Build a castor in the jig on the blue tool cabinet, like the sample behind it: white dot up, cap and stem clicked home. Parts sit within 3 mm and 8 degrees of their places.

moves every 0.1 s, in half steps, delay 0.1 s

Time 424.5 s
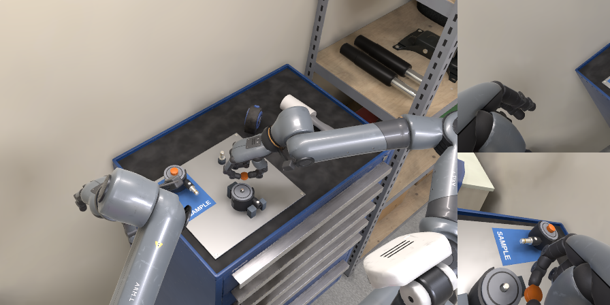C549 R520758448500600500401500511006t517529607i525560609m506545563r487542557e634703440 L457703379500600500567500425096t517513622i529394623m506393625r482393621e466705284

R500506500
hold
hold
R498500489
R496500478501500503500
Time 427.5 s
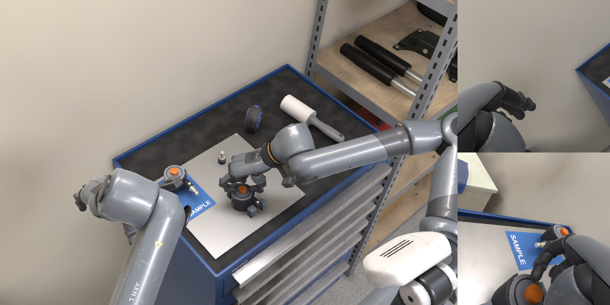C549 R519762441497600502401497511016t517523607i526569609m506543571r487541563e635703440 L457703379500600500567500426096t517513622i529394623m506393625r482393621e466705284

R500488500
R496484499m500500502
R489482498
R485486497
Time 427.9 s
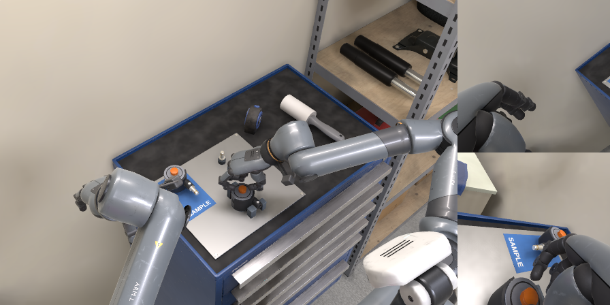C549 R518759441497600502401497511016t518523607i526569609m506544575r487540566e634702440 L457703379500600500567500426096t517513622i529394623m506393625r482393621e466705284

R479494498
R481498499
R487500498
R493502500
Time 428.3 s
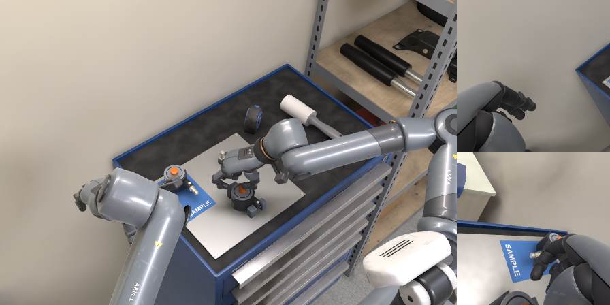C549 R514759441498600502401497511016t518523607i526569609m506544575r487540566e630702441 L457703379500600500567500426096t517513622i529394623m506393625r482393621e466705284

R498508499
R501512498
R503518499
R503524499t500500501
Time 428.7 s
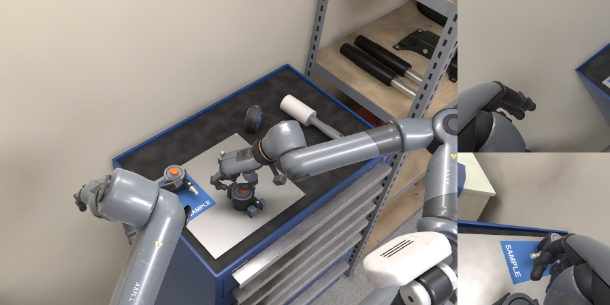C549 R514760440497600502401497511016t518524606i526569609m506544575r487540566e630703442 L457702379500600500567500425096t517513622i529394623m506393625r482393621e466704284

R504532501
R503532502
R502532504
hold
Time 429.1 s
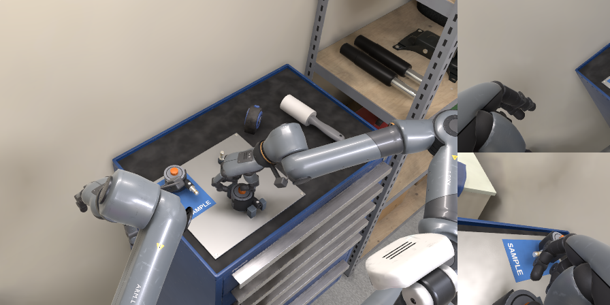C549 R515761440497600503401497511013t517526604i526569609m506544575r487540566e630703442 L457702378500600501567501425096t517513622i529394623m506393625r482393621e466704284

Rt500497505
Rt500496506
R501522503t500496505i500499500
R501508503t500499503i500496498m500500499r500500499
R501496503t500502502i499494498m500500497r500500497
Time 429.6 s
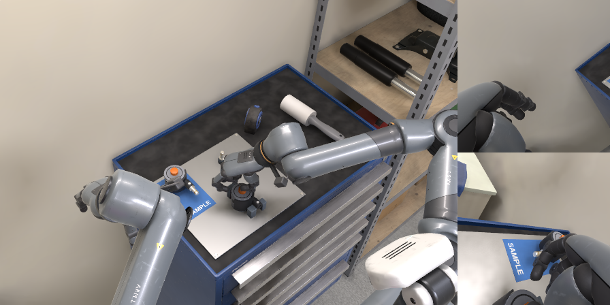C549 R515760440498600502401498511012t517526606i526566608m506544574r487540566e630703442 L457703379500600500567500426096t517513622i529394623m506393625r482393621e467705284

R501484503499502502500t501504501i500494498
R499478516492506502500t501504500i500495499m500500497r500500497
R495480540482512502500t500498501i500503501m500500503r500500503
R488496564469518503500i500505502
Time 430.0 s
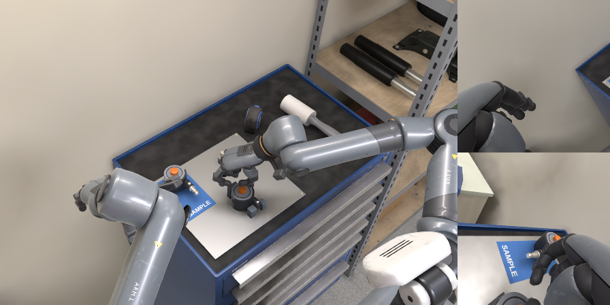C549 R514757444497600495401498516007t518529606i525562607m506544572r487540564e630703442 L457702379500600500567500426096t517513622i529394623m506393625r482393621e466705284

R483510587457524503500e474514509
R483516602450528503500e462522513
R483518609447530503500e454532515
R484518604450532503500e447540515
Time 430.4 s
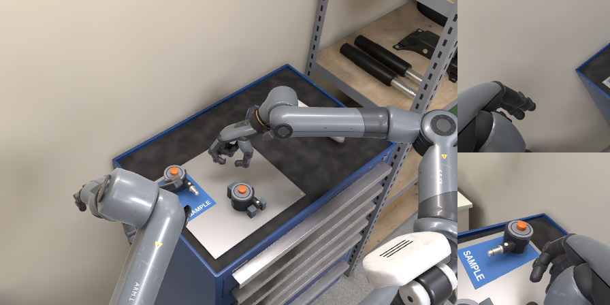C549 R509760467490590457408508538013t518526607i526567609m506544575r487540567e622708444 L457703379500600500567500426096t517513622i529394623m506393625r482393621e466705284

R486516597455530503500
R489520582462524503500
R492528562470518502500
R495530540483512501500
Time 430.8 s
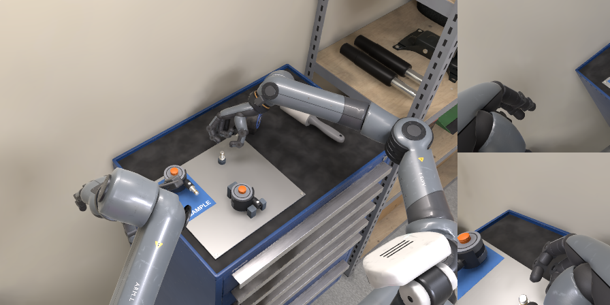C549 R506765482480575437415518549013t517526607i526567609m506544575r487540567e610718446 L457703379500600500567500426096t517513622i529394623m506393625r482393621e466705284

R498524518493508500500
R499516504
hold
hold
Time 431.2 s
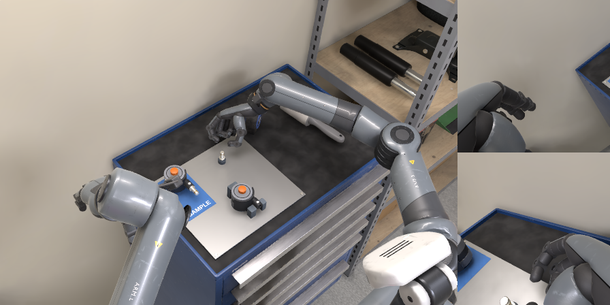C549 R506768483478574436416519550013t517526607i526567609m506544575r487540567e607720447 L457703379500600500567500426096t517513622i529394623m506393625r482393621e466705284

hold
hold
R500504486
R499510473
R498512467
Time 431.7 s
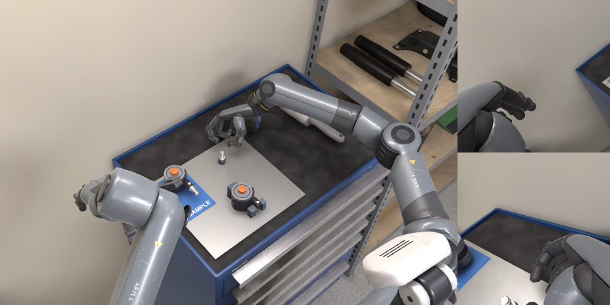C549 R506768481479574436416519550013t517526607i526567609m506544575r487540567e610720447 L457703379500600500567500426096t517513622i529394623m506393625r482393621e466705284

R496510466500498500500
R496508473
R498506484e508494498
Re500492500
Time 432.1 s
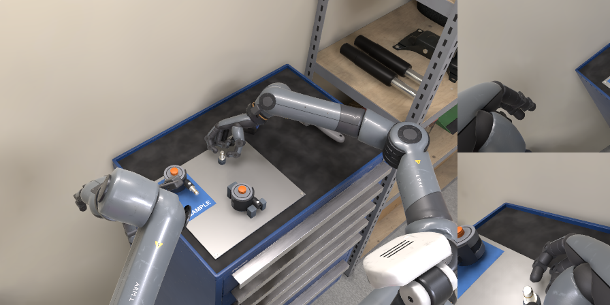C549 R506771475479574436415519550013t517526607i526567609m506544575r487540567e612719447 L457703379500600500567500425096t517513622i529394623m506393625r482393621e466705284

hold
hold
hold
Rt500505500i500495500
hold
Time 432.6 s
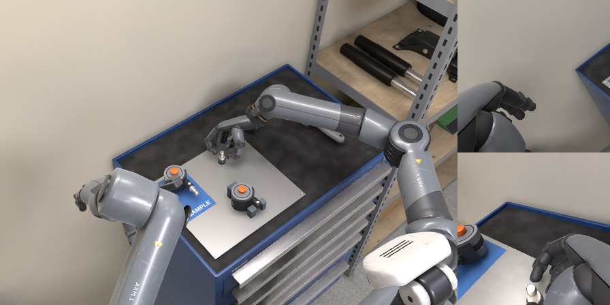C549 R505771474479574436415519550009t517528607i526564609m506544575r487540567e612719447 L457703379500600500567500426096t517513622i529394623m506393625r482393621e466705284

Ri500495500
Ri500495500
Ri500495500
Rt500501500i500495500
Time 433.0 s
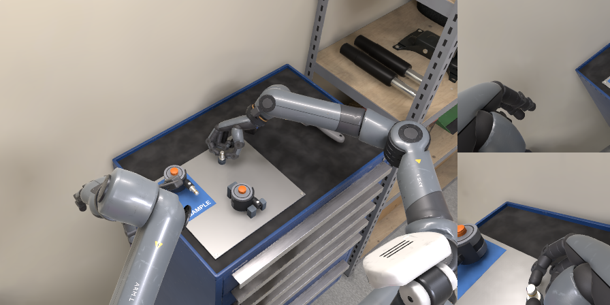C549 R505771474479574436415519550003t518531607i525558609m506544575r487540567e612719447 L457703379500600500567500426096t517513622i529394623m506393625r482393621e466705284

Rt500502500i500495500
Rt500504500i500495500
Rt499500500i500499500
Rt500503498i500497497m500500499r500500499
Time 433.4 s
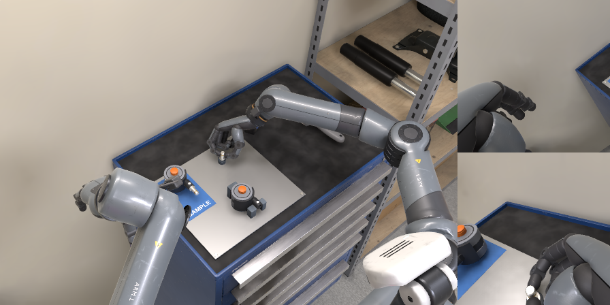C549 R505771474479574436415519550001t517532608i525555610m506544575r487540567e612719447 L457703379500600500567500426096t517513622i529394623m506393625r482393621e466705284

Rt501505497i500495496m500500497r500500497
Rt502507497i500493496
R500496500m500500497r500500497
R502488501t501507498i499492496m500500497r500500497
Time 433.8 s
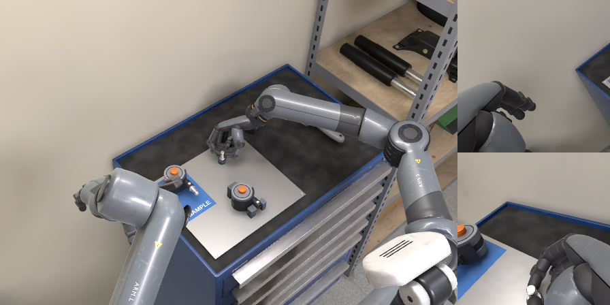C549 R505770474479574436415519550000t517534607i525555609m506544572r487540563e612719447 L457703379500600500567500426096t517513622i529394623m506393625r482393621e466705284

R503478499m500500497r500500497
R501474498m500500497r500500497
R500478500t502506498i499491495m500500497r500500497
R500488500
